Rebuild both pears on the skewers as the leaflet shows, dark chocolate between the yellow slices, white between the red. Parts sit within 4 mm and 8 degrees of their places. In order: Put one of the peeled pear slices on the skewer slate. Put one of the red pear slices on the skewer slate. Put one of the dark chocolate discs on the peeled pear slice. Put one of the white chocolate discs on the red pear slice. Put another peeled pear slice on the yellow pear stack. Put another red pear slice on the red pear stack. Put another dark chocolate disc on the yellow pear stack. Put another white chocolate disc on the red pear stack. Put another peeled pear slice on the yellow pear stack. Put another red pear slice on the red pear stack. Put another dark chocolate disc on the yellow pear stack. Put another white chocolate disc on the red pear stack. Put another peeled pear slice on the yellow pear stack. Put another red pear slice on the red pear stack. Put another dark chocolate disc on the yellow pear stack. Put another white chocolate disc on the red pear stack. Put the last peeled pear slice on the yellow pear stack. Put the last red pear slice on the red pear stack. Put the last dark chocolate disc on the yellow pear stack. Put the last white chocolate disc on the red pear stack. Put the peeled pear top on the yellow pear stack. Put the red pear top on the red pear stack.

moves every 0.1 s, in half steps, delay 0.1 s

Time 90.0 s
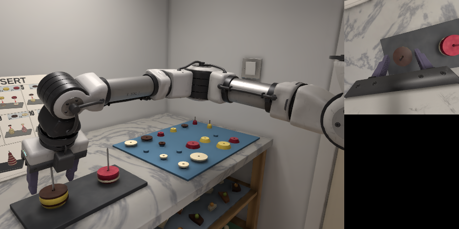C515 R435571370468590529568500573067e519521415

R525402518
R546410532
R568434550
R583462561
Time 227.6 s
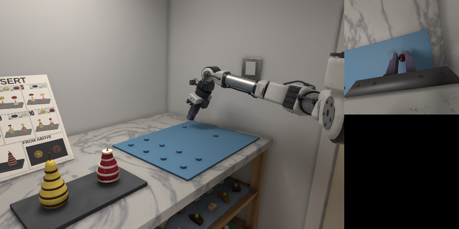C515 R521575521468590530569500573018e604536440

R446468397e512498497
R446470397
R446474397
R446478397
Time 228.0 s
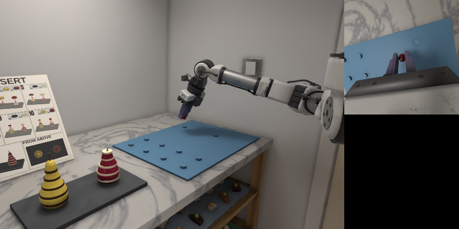C515 R511569500468590531569500573018e607536439

R444478395
R444478395
R444478395
R446480397
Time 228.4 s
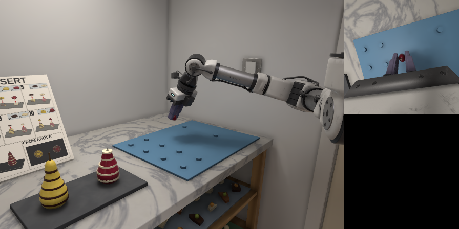C515 R500564478468590530569500573018e605533440

R444482395
R446484395
R446484395e439486509
R446484397e433486509
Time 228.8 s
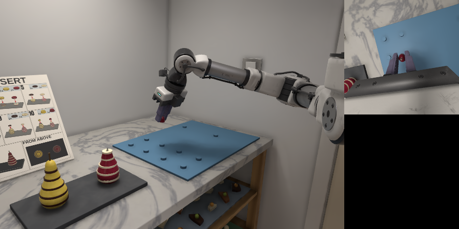C515 R489560457468590530569500573018e596529442

R444486397e425484506
R444484397e422482502
R446490393
R446490395
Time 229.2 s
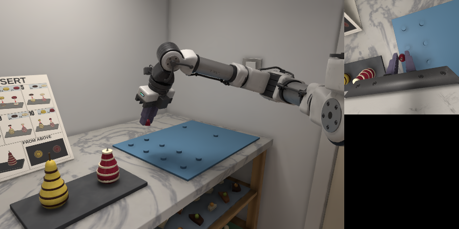C515 R478557436468590530569500573018e582526443

R446490395
R446492395
R448496398
R453498410
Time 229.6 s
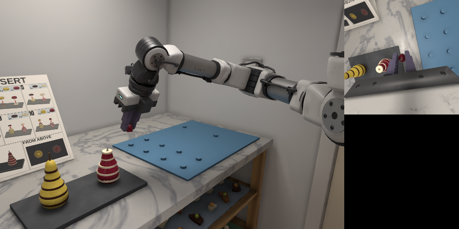C515 R468555414468590530569500573018e563522440

R460502425
R472506446500498498500
R483510465
R491508483
